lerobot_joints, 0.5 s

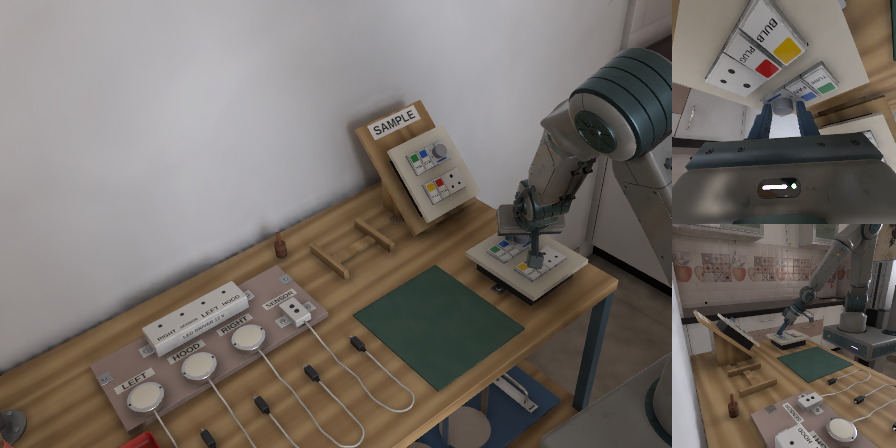R joints -51 26 -54 137 -155 3 -166, 501 -51 67, 49 -33 -81, 55 83 0, 35. Torso joints 462. Base. Camera -208 698 886, 71 -35 -61, -51 -86 -9
{"j1.pos": -50.8, "j2.pos": 25.9, "j3.pos": -53.6, "j4.pos": 137.3, "j5.pos": -155.1, "j6.pos": 2.8, "j7.pos": -165.9, "grip.pos": 32, "t1.pos": 462.2, "forward.pos": 0.0, "left.pos": 0.0, "turn_left.pos": 0.0}

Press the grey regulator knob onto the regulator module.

{"j1.pos": -65.7, "j2.pos": 24.3, "j3.pos": -69.9, "j4.pos": 136.9, "j5.pos": -155.6, "j6.pos": -4.6, "j7.pos": -166.4, "grip.pos": 32, "t1.pos": 462.2, "forward.pos": 0.0, "left.pos": 0.0, "turn_left.pos": 0.0}
